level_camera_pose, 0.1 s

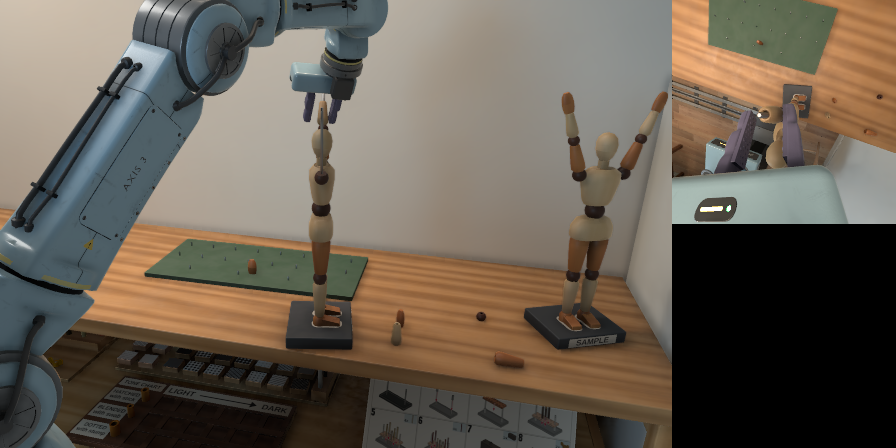R -8 156 981, -19 90 40, 96 9 25, 33. Camera 541, 1 34 94, 100 -2 0
R498539495481590540596509525033

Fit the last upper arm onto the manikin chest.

R499536494482590540596509525033
